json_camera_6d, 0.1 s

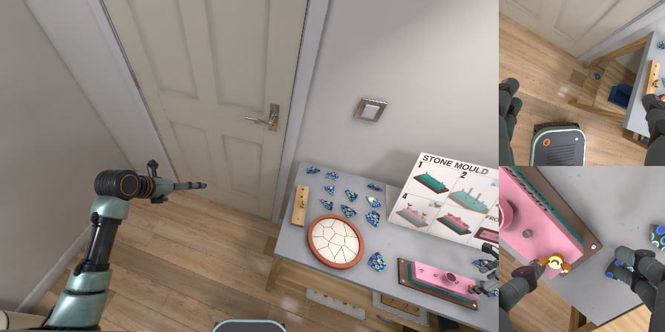R 727 361 705, 0 65 76, 85 -40 35, 73, tips 0 -48 144, 12 42 145, -12 43 145. L -217 81 728, 35 17 92, 92 -26 -30, 126, tips 0 75 145, 12 -74 147, -12 -74 147. Base. Camera 857, 0 -62 -78
{"right": {"position": [0.727, 0.361, 0.705], "rotation": [-0.531, -0.648, 0.546, 0.847, -0.403, 0.346], "gripper": 0.073, "thumb": [0.000, -0.048, 0.144], "index": [0.012, 0.042, 0.145], "middle": [-0.012, 0.043, 0.145]}, "left": {"position": [-0.217, 0.081, 0.728], "rotation": [-0.185, -0.952, 0.242, 0.919, -0.255, -0.302], "gripper": 0.126, "thumb": [0.000, 0.075, 0.145], "index": [0.012, -0.074, 0.147], "middle": [-0.012, -0.074, 0.147]}, "base": [0.000, 0.000, 0.000]}

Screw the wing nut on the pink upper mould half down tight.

{"right": {"position": [0.722, 0.350, 0.713], "rotation": [-0.502, -0.674, 0.542, 0.865, -0.386, 0.321], "gripper": 0.058, "thumb": [0.000, -0.038, 0.142], "index": [0.012, 0.040, 0.142], "middle": [-0.012, 0.041, 0.142]}, "left": {"position": [-0.217, 0.081, 0.730], "rotation": [-0.185, -0.952, 0.245, 0.918, -0.257, -0.302], "gripper": 0.126, "thumb": [0.000, 0.075, 0.145], "index": [0.012, -0.074, 0.147], "middle": [-0.012, -0.074, 0.147]}, "base": [0.000, 0.000, 0.000]}
